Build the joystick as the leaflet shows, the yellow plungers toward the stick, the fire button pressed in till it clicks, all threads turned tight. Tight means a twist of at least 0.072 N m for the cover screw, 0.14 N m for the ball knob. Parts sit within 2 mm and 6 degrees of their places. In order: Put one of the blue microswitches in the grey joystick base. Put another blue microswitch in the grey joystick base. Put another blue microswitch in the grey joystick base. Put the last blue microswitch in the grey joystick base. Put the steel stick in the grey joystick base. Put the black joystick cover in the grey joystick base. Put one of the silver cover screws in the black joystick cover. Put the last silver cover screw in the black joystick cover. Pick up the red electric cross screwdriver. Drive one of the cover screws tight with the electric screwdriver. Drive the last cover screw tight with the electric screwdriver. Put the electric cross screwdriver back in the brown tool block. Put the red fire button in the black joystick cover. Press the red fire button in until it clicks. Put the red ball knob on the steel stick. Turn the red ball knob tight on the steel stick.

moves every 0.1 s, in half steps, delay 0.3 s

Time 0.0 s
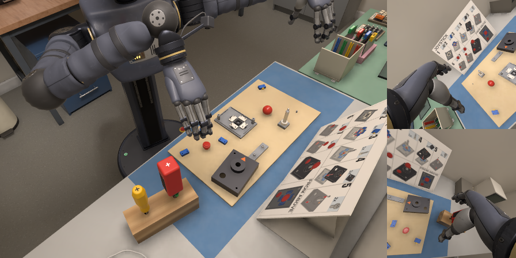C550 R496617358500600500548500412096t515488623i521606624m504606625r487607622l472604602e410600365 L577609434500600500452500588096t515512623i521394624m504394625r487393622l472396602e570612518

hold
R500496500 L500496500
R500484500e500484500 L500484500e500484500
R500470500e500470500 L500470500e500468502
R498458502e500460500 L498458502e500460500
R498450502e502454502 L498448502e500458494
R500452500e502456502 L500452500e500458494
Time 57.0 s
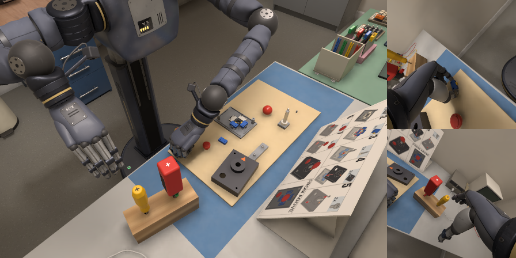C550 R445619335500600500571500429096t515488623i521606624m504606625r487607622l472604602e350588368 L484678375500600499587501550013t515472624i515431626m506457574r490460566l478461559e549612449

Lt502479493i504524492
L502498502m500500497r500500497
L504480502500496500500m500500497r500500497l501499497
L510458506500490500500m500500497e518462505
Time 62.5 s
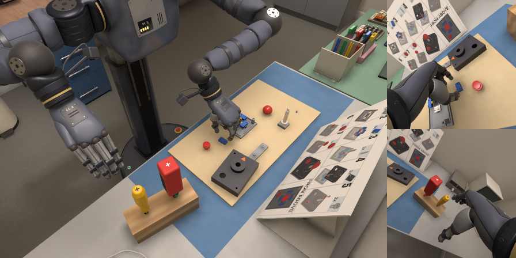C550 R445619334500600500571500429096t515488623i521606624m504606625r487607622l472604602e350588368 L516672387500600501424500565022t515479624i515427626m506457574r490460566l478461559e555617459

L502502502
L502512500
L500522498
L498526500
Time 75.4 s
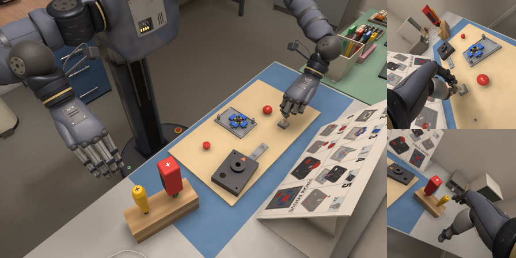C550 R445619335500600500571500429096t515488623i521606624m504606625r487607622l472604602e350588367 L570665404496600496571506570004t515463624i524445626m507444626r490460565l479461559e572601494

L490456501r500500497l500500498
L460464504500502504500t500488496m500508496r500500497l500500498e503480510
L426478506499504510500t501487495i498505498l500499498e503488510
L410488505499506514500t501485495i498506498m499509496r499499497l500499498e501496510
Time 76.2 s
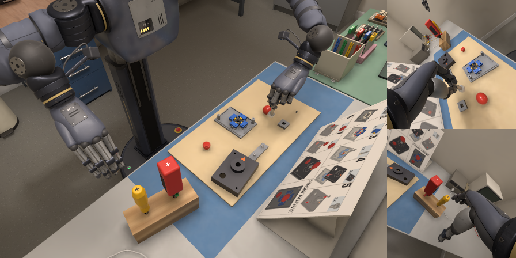C550 R445619335500600500571500429096t515488623i521606624m504606625r487607622l472604602e351589367 L556655404489599495572511568002t516462624i524446625m507444626r490460559l479459553e573597498

L448522503500504508500
L474532503m500509495r500499499
L494532502
L500520500
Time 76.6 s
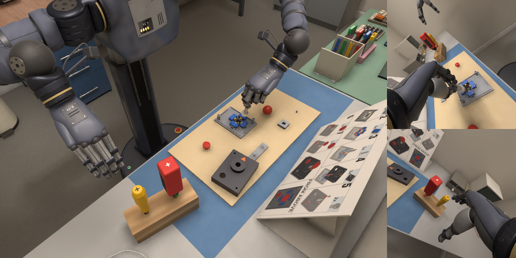C550 R445619335500600500571500429096t515488623i521606624m504606625r487607622l472604602e351588367 L538654406481598496573517566002t516462624i524446625m506444626r490459557l478458552e573599498

Le500496498
hold
hold
L504502502498500502500
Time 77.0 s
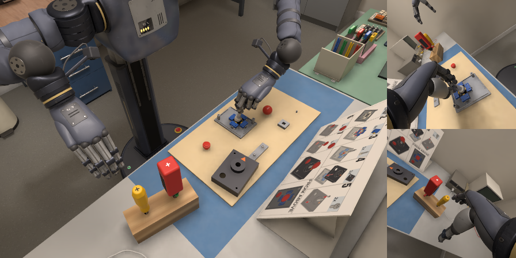C550 R445619335500600500571500429096t515488623i521606624m504606625r487607622l472604602e351588367 L533661406478597496574519565002t516462624i524446625m506444626r490458556l478458551e572603497

L506506502496500504500
L506506502496498504500
L504504500
L504502500500500500500
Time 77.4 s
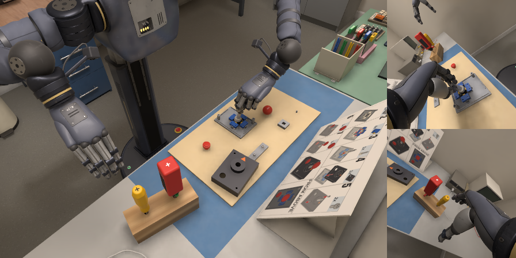C550 R445619334500600500571500429096t515488623i521606624m504606625r487607622l472604602e350588367 L533661406478597496574520565002t516462624i524446625m506444626r490458556l478458551e572602498

L504502500500502498500
L496500500501500488500
L486500501499500478500
L482502501499500478500
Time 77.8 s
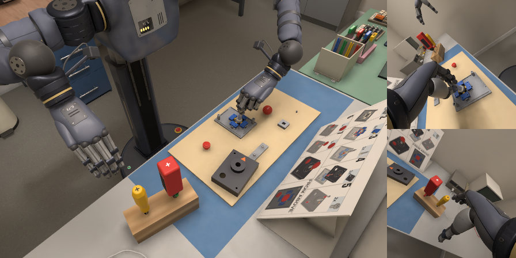C550 R445619335500600500571500429096t515488623i521606624m504606625r487607622l472604602e350588367 L534662406476597493573522565002t516462624i524446625m506444626r490458556l478458551e572604499

L484504499501500482500
L492506500501500488500
L498506500
hold
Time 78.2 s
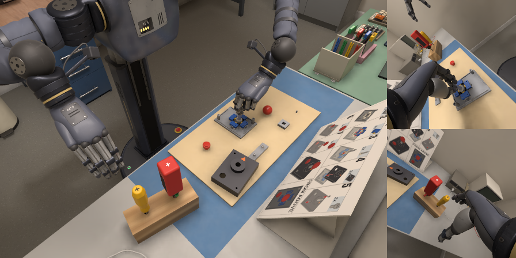C550 R445619335500600500571500429096t515488623i521606624m504606625r487607622l472604602e350588367 L532663406488599494575513564002t516462624i524446625m506444626r490458556l478458551e572600498

hold
L500502500
hold
Lt499490496i499505498m500507497
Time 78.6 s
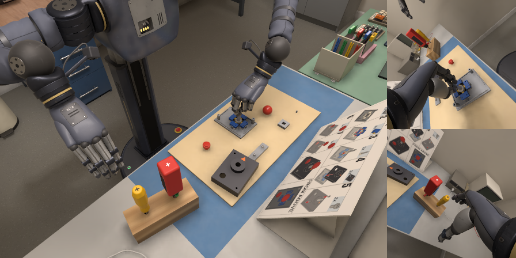C550 R445619335500600500571500429096t515488623i521606624m504606625r487607622l472604602e350588367 L531664406494600494576509565002t516462624i524446625m506444626r490458556l478458551e573598496

Lt500497499i500502499m500502499
Lt500501500i500499500m500499500
L500502500500498500500t500502500i500497500m500498500
L500498500t500503500i500496500m500497500
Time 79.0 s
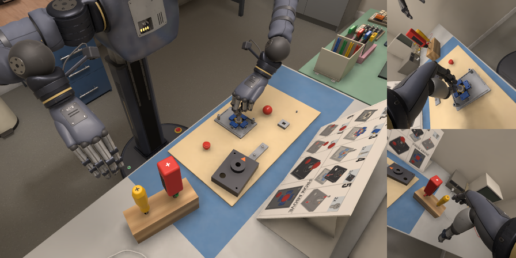C550 R445619335500600500571500429096t515488623i521606624m504606625r487607622l472604602e350588367 L531664406494600494576509565002t516462624i524446625m506444626r490458556l478458551e573598496

L500480500t500504500i500495500m500496500
L500458496t500511500i500487500m500488500r500500503l500501501e502478502
L497452480500498500500t500518500i500481500m500482500r500501504l500502505e501468486
L494462456502492498500t500519500i500480500m500481500r500502507l500501504
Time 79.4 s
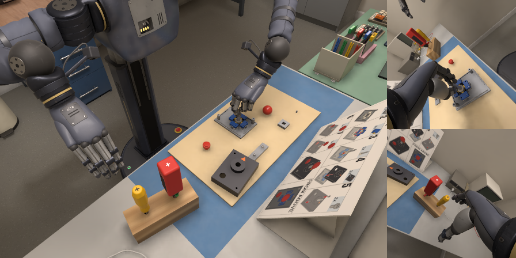C550 R445619335500600500571500429096t515488623i521606624m504606625r487607622l472604602e350588367 L531664406494600494575509565008t516465625i524443625m506442626r490458556l478458551e573598497

L490484427504486498500l500501503
L487504407504482498500r500500504l500500502
L487514399504480496500r500500502
L487514399504478496500r500500502l501500502e467490404
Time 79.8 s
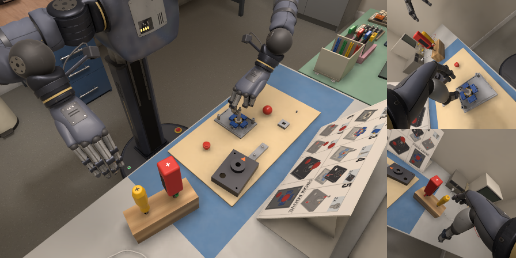C550 R445619335500600500571500429096t515488623i521606624m504606625r487607622l472604602e350588367 L531655401494600494573508567041t516481625i524425625m507425626r490459560l478460555e572592493

L485514399502478496500r500500502e461490406
L485514401502480494500l500500502
L488520411502482494500l500500502
L490526423502484496500
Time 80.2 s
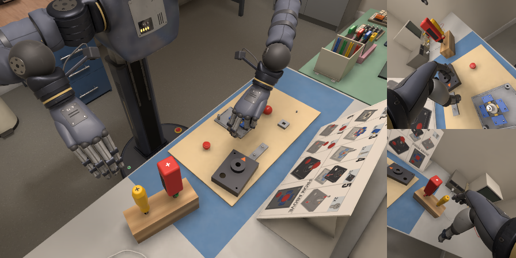C550 R445619334500600500571500429096t515488623i521606624m504606625r487607622l472604602e350588367 L528657380497600498563504578053t516487625i524419625m507419626r490460565l478460557e567591472

L494534456500490498500
L499534486
L502522500
hold
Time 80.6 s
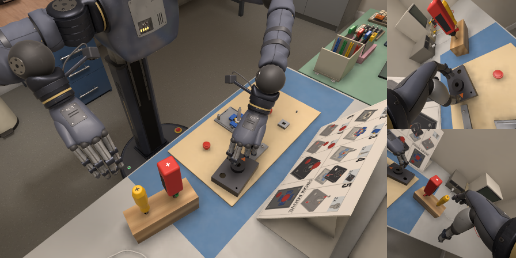C550 R445619334500600500571500429096t515488623i521606624m504606625r487607622l472604602e350588367 L526660362500600500553500585054t515488625i524419625m507419626r490459566l478460559e557593454

Ll500501500
hold
L500502500
L500512498
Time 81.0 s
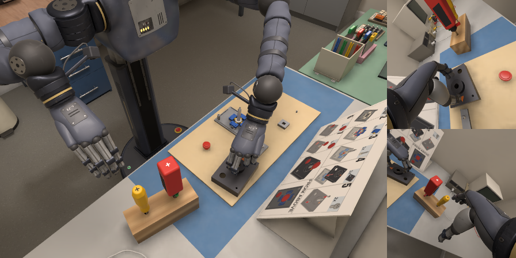C550 R445619335500600500571500429096t515488623i521606624m504606625r487607622l472604602e350588367 L526666358500600500550500586054t516488625i524419625m507419626r490459566l478460559e555596452

L500524498502498502500e492510492
L498528500
L500524500500500500500
L500514500
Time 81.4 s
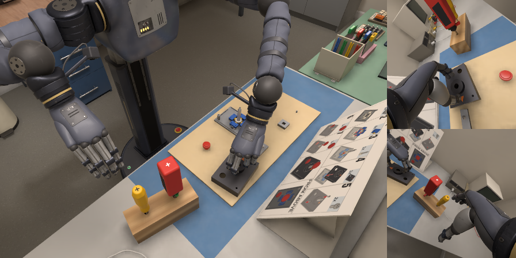C550 R445619334500600500571500429096t515488623i521606624m504606625r487607622l472604602e350588367 L526667358501600500550500586054t516488625i524419625m507419626r490459566l478461559e555597452

hold
hold
Lt499495500i499505500m500505500
hold
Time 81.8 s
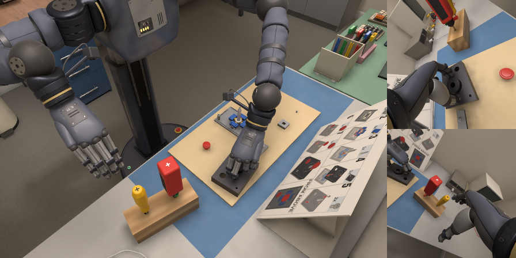C550 R445619334500600500571500429096t515488623i521606624m504606625r487607622l472604602e350588367 L526672357500600500550500587053t516488625i524419625m506419625r490459566l478461559e554599451

Li500505500m500505500
Lt500496500i500505500m500505500
Lt500496500i500505500m500505500
Lt500496500m500505500
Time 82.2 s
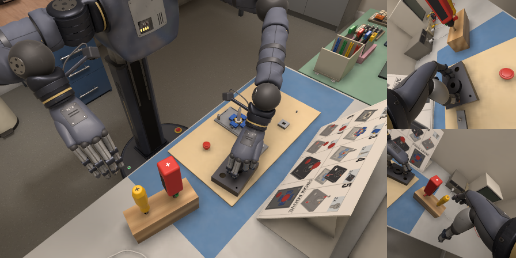C550 R445619335500600500571500429096t515488623i521606624m504606625r487607622l472604602e350588367 L526672358500600500550500587047t515484625i524423625m506422625r490459566l478461559e554599451

Lt500495500i500501500m500505500
Lt500499500i500499500m500502500
Lt501492499i500504500m500503499r500500499
Lt501483496i499508498m500507497r500500497l501499498
Lt502477494i499511498m499510496l501499497
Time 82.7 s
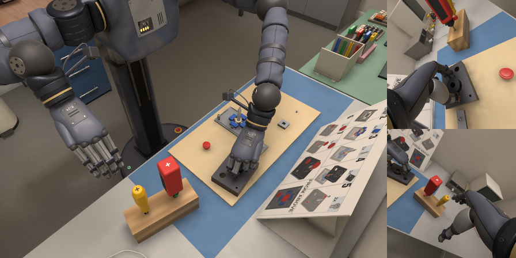C550 R445619335500600500571500429096t515488623i521606624m504606625r487607622l472604602e350588367 L526672358500600500550500587039t515481625i524427625m506428626r490459566l478461559e554599451

Lr500500497
L500492500t501478495i499511498m499511497r500500497l501500498
L500476498l500500498
L500456498r500500497l500500498
L500442500
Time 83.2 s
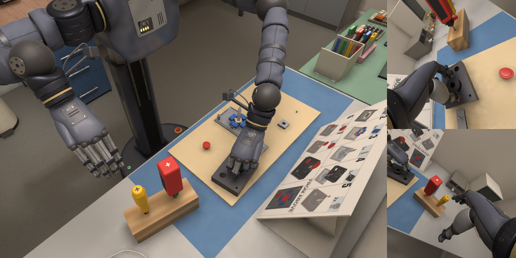C550 R445619335500600500571500429096t515488623i521606624m504606625r487607622l472604602e350588367 L526672358500600501550500587035t515479624i524428625m506429625r490459563l479460557e554599451

L500434502t502478494r500500497l500499498e508458506
L500428504500502500500e506456504
L501432510500510500500e508466508
L503442520500522500500r499499498l500499498
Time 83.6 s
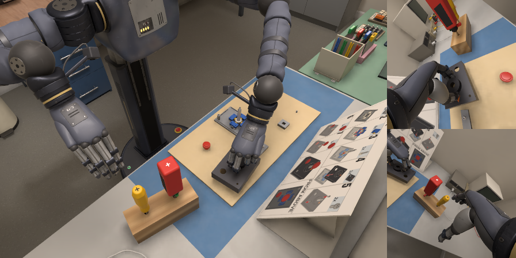C550 R445619334500600500571500429096t515488623i521606624m504606625r487607622l472604602e350588367 L526664358500600500550500587035t515479624i524429625m506429625r490459560l479460555e555595452

L504456530500530500500
L504470534500534502500
L504486534500536502500m500512496r500499499
L504494534500534500500
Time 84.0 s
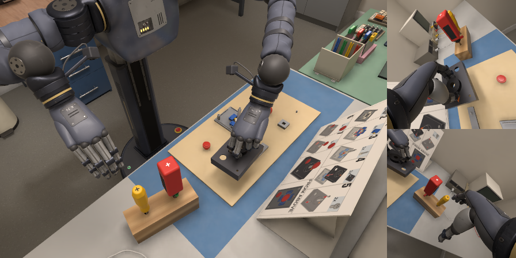C550 R445619334500600500571500429096t515488623i521606624m504606625r487607622l472604602e350588367 L526651359500600500555500584035t515479624i524429625m506429625r490459558l479459553e557587455

L504498534502534500500
L504498534502536500500e504506504
L504500534500536500500e504502506
L504500534500534500500
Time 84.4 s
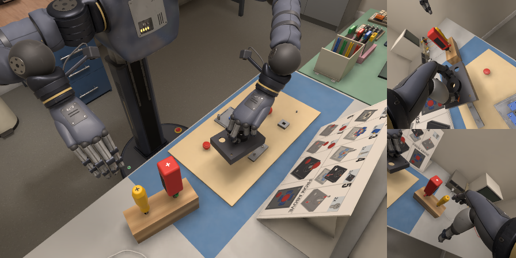C550 R445619335500600500571500429096t515488623i521606624m504606625r487607622l472604602e350588367 L527645368500600500577500564035t515479624i524429625m506429625r490458556l478459551e560590458

L504500534502534500500
L504500534502536500500
L504500534500536500500
L504498534500534500500
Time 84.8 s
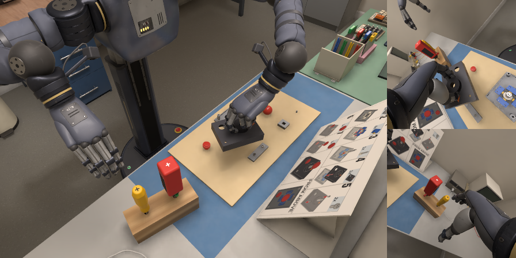C550 R445619334500600500571500429096t515488623i521606624m504606625r487607622l472604602e350588367 L527645374500600500590500544035t515479624i524429625m506429625r490458556l478459551e561591460

L504498536502534500500
L504500536502536500500e500494500
L504500534500536500500
L504498534500534500500
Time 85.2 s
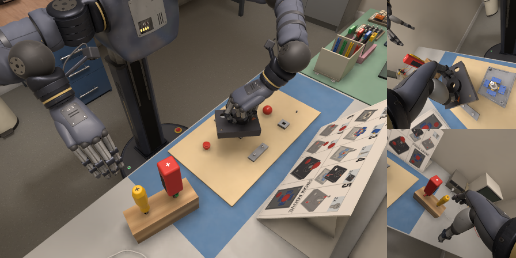C550 R445619334500600500571500429096t515488623i521606624m504606625r487607622l472604602e350588367 L528645383500600500599500515035t515479624i524429625m506429625r490458556l478459551e561593461

L504500534502534500500
L504500534502536500500
L502500534502536500500
L502500534500534500500
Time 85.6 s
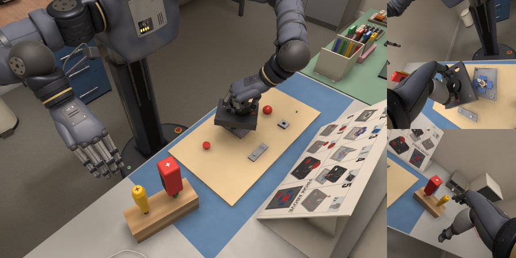C550 R445619334500600500571500429096t515488623i521606624m504606625r487607622l472604602e350588367 L529645391500600500599500488035t515479624i524429625m506429625r490458556l478459551e562593461

L504500534500534500500e504492506
L504500534500534500500
L504508530502530500500
L503520522502524500500
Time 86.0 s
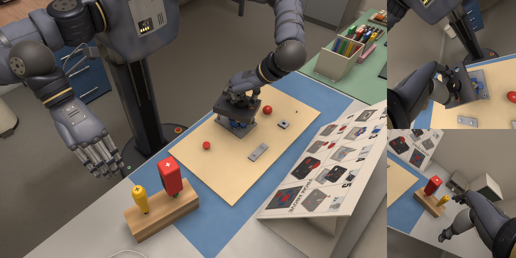C550 R445619334500600500571500429096t515488623i521606624m504606625r487607622l472604602e350588367 L530645398500600500592500461035t515479624i524429625m506429625r490458556l478459551e562593462

L501520514500514500500
L500510506
Li498512497r500499499
hold
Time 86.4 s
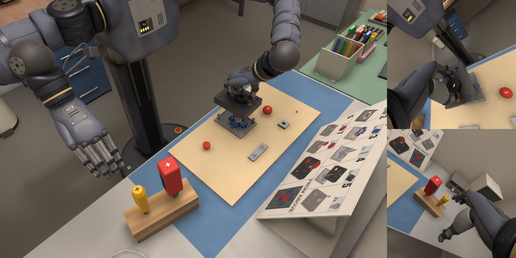C550 R445619335500600500571500429096t515488623i521606624m504606625r487607622l472604602e351588367 L531647405500600501581500441035t515479624i524429625m506429625r490458556l478459551e562593463

hold
L502522500502500500500
L502544500504500500500
L500558500e493524490
L500564500
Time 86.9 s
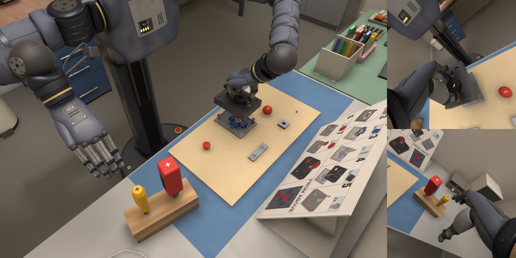C550 R445619335500600500571500429096t515488623i521606624m504606625r487607622l472604602e351588367 L531649406500600500580500439035t515479624i524429625m506429625r490457556l478459551e563594463

L500562500
L500554500
L500538500
L500522500
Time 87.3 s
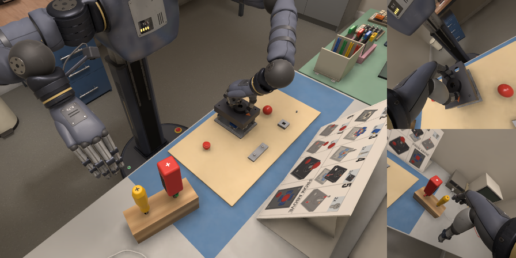C550 R445619334500600500571500429096t515488623i521606624m504606625r487607622l472604602e350588367 L531661406500600502580501439035t515479624i524429625m506429625r490457556l478459551e561600461

L500508500
L500502500
hold
hold
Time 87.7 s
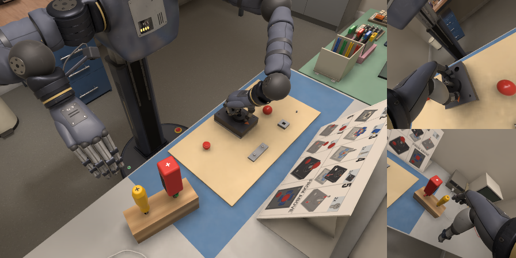C550 R445619334500600500571500429096t515488623i521606624m504606625r487607622l472604602e350588367 L531670405500600502580501439035t515479624i524429625m506429625r490457556l478459551e560605461

L500502500t500489498i499506499m500506499
Lt500501500i500501500m500501500
L500502500500498500500t500502500i500498500m500499500
L500500500t500502500i500497500m500497500
L502488500t500503500i500496500m500496500
L502470500t500507500i500493500m500491500r500501502l500501502
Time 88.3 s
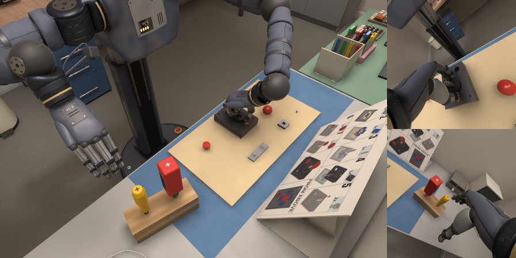C550 R445619335500600500571500429096t515488623i521606624m504606625r487607622l472604602e350588367 L531670406501600502579501439036t515480624i524429625m506429625r490457556l478459551e560605461

L500454500t500506500m500493500r500502506l500501504e506470500
L500446500t500503500r500501504l500501503
L500454500r500503504l501501505
L500468500r500501505l501501504
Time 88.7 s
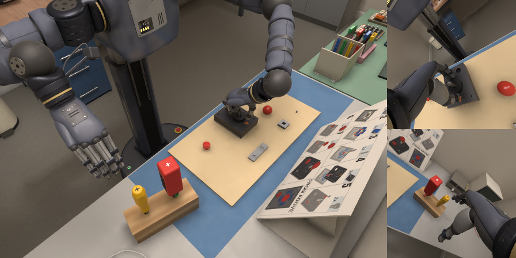C550 R445619334500600500571500429096t515488623i521606624m504606625r487607622l472604602e350588367 L531666405500600502580501440048t514485624i524422625m506422625r490458557l478459552e561604461

L500484500l501501504
Lt501500500
Lr500500502
Lr500500501
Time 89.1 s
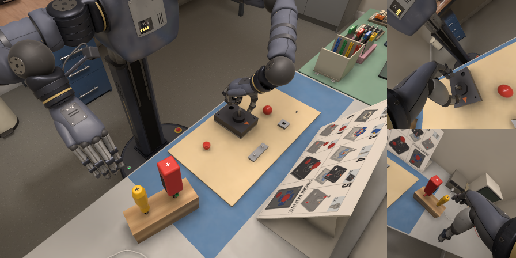C550 R445619335500600500571500429096t515488623i521606624m504606625r487607622l472604602e350588367 L531657405501600502580500440052t514487624i524420625m506419625r490461563l479461558e562598462

hold
Lt500503501i499496501m500505498
Lt500510501i497487501m499518489
Lt500519500i495480500m499531471
Lt500521498i494480498m500531458
Lt500516498i494487497m501517464
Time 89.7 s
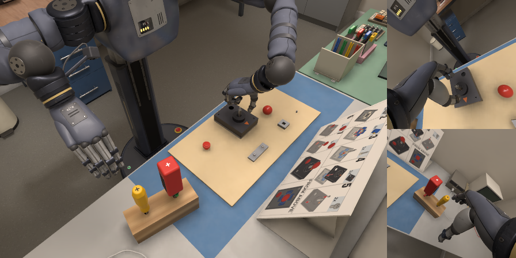C550 R445619335500600500571500429096t515488623i521606624m504606625r487607622l472604602e350588367 L531657405501600502580501440054t515489625i523418626m506422624r490460566l479461559e562598462

Li498494498m501506478
Li498498499m501502493
Lm500501496
Lt500492501i499504501
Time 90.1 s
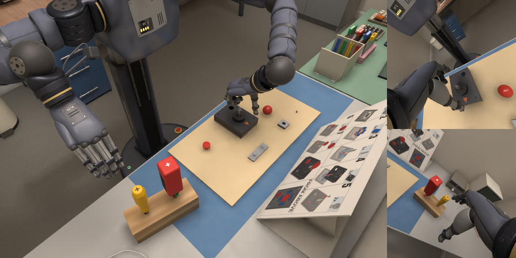C550 R445619335500600500571500429096t515488623i521606624m504606625r487607622l472604602e350588367 L531657405501600502580501440070t515510623i516396624m506455581r490460566l479461559e562598462

L502502496500496500500t500485501i499512502
L506504490500490502500t500485499i500517498
L511506485500484502500t500488494i500514496
L513506481500480502500t500489488i500511488
